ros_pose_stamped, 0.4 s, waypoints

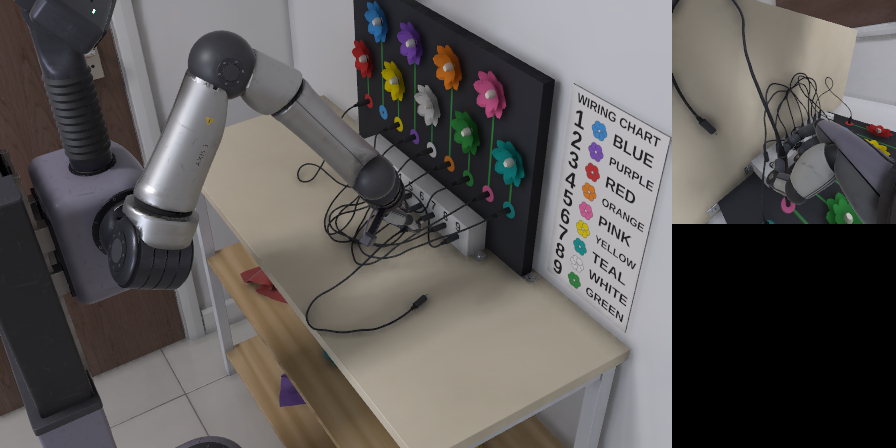R 516 -158 139, 62 -29 -73, 0 93 -38, 1, tips 15 29 89, 16 48 91, 6 37 53, -8 36 47. Base. Camera -102 -1064 1013, 36 70 -62, 87 -50 -6
pose: {position: {x: 0.5162, y: -0.1583, z: 0.1390}, orientation: {x: -0.065, y: 0.927, z: -0.180, w: 0.324}}
gripper: {position: 0.0011}
thumb: {thumb_x: 0.0149, thumb_y: 0.0287, thumb_z: 0.0894}
index: {index_x: 0.0162, index_y: 0.0475, index_z: 0.0913}
middle: {middle_x: 0.0057, middle_y: 0.0373, middle_z: 0.0531}
ring: {ring_x: -0.0083, ring_y: 0.0358, ring_z: 0.0472}
base: {forward: 0.0000, left: 0.0000, turn_left: 0.000}

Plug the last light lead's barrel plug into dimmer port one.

pose: {position: {x: 0.5152, y: -0.1601, z: 0.1390}, orientation: {x: -0.066, y: 0.927, z: -0.179, w: 0.324}}
gripper: {position: 0.0000}
thumb: {thumb_x: 0.0157, thumb_y: 0.0369, thumb_z: 0.0862}
index: {index_x: 0.0168, index_y: 0.0389, index_z: 0.0867}
ring: {ring_x: -0.0082, ring_y: 0.0349, ring_z: 0.0470}
base: {forward: 0.0000, left: 0.0118, turn_left: 0.000}
